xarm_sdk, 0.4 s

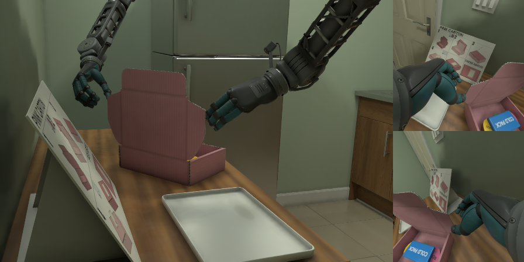R 280 -141 191, -41 63 -67, 84 54 0, 33, tips 15 23 125, 21 71 125, 4 71 126, -12 71 122. L 73 200 190, 40 -62 -67, -84 -54 0, 32, tips 15 -24 124, 21 -70 125, 4 -71 125, -12 -71 122. Base. Camera 457 1029 365, -36 -90 -23, -93 37 2
right.set_servo_cartesian([280.0, -141.0, 191.0, -179.8, -48.3, 122.7])
right.set_gripper_position(289)
right.move_thumb(15.0, 23.0, 124.7)
right.move_index(21.0, 70.6, 125.2)
right.move_middle(4.1, 70.7, 125.6)
right.move_ring(-12.4, 70.8, 121.7)
left.set_servo_cartesian([72.7, 199.9, 189.6, 180.0, -47.8, -57.2])
left.set_gripper_position(282)
left.move_thumb(15.1, -23.5, 124.5)
left.move_index(21.1, -70.2, 125.0)
left.move_middle(3.9, -70.5, 125.1)
left.move_ring(-12.1, -71.1, 121.8)
base.move(0.0, 0.0, 0.0)

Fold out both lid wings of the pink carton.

right.set_servo_cartesian([258.6, -101.9, 187.1, -179.8, -48.2, 122.7])
right.set_gripper_position(204)
right.move_thumb(15.0, 29.0, 124.7)
right.move_index(21.0, 66.6, 125.2)
right.move_middle(4.1, 64.7, 125.6)
right.move_ring(-12.4, 65.8, 121.7)
left.set_servo_cartesian([98.4, 162.6, 183.5, 180.0, -47.8, -57.2])
left.set_gripper_position(208)
left.move_thumb(15.1, -28.5, 124.5)
left.move_index(21.1, -66.2, 125.0)
left.move_middle(3.9, -65.5, 125.1)
left.move_ring(-12.1, -66.1, 121.8)
base.move(0.0, -0.1, 0.0)
